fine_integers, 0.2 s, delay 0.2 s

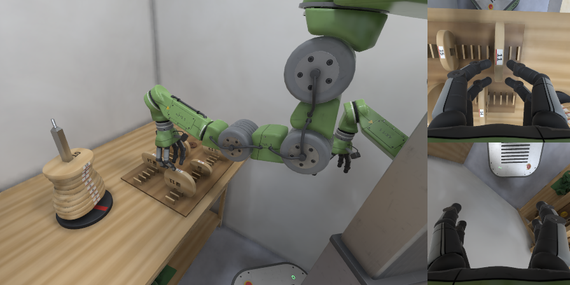R 261 -141 147, 0 0 -100, 0 100 0, 126, tips 18 -74 147, 18 74 147, -18 74 147, -18 -74 147. L 348 481 147, -14 -16 -98, -75 66 0, 25, tips 19 21 147, 18 -21 147, -18 -21 147, -18 20 146. Base. Camera -273 480 637, 82 -20 -53, -19 -98 8
26054,-14120,14695,-8,-31408,6,12610,1842,-7384,14667,1842,7366,14673,-1842,7366,14673,-1842,-7366,14673,34849,48096,14689,12150,-26861,1319,2529,1851,2060,14698,1842,-2069,14663,-1842,-2085,14662,-1842,2031,14634,0,0,0

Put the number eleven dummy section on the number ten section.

26069,-14126,14693,-9,-31414,-4,12610,1842,-7381,14668,1842,7362,14674,-1842,7362,14674,-1842,-7362,14674,34843,48087,11934,12015,-26901,1302,2545,1850,2062,14703,1842,-2044,14655,-1842,-2069,14657,-1842,2080,14649,4,6,1
